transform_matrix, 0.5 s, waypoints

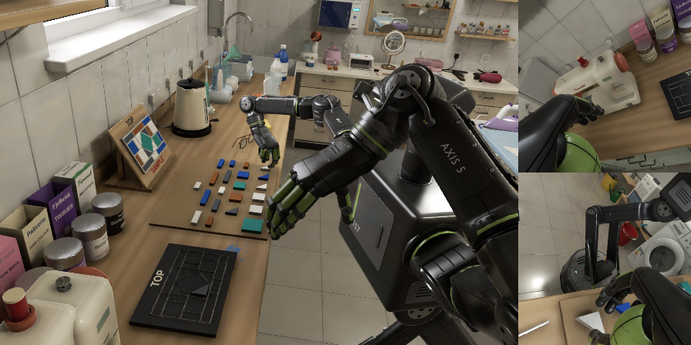R 169 -642 43, 0 -1 -100, -48 88 0, 28, tips 15 26 124, 24 69 125, 6 68 125, -10 40 66, -22 39 59. L 313 183 385, 0 0 -100, -100 0 0, 96, tips 15 12 123, 21 -106 124, 4 -106 125, -13 -107 122, -28 -104 102. Base. Camera 507 635 725, -21 -85 -48, -98 19 7
right matrix: -0.877 -0.481 0.000 0.169 -0.481 0.877 -0.005 -0.642 0.002 -0.004 -1.000 0.043; gripper: 0.028; thumb: 0.015 0.026 0.124; index: 0.024 0.069 0.125; middle: 0.006 0.068 0.125; ring: -0.010 0.040 0.066; little: -0.022 0.039 0.059
left matrix: 0.000 -1.000 -0.001 0.313 -1.000 0.000 0.001 0.183 -0.001 0.001 -1.000 0.385; gripper: 0.096; thumb: 0.015 0.012 0.123; index: 0.021 -0.106 0.124; middle: 0.004 -0.106 0.125; ring: -0.013 -0.107 0.122; little: -0.028 -0.104 0.102
base: 0.000 0.000 0.000

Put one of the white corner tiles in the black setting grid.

right matrix: -0.889 -0.457 -0.004 0.168 -0.457 0.889 0.004 -0.640 0.002 0.005 -1.000 0.025; index: 0.024 0.068 0.125; little: -0.021 0.039 0.059
left matrix: 0.000 -1.000 -0.002 0.313 -1.000 0.000 0.001 0.183 -0.001 0.002 -1.000 0.384
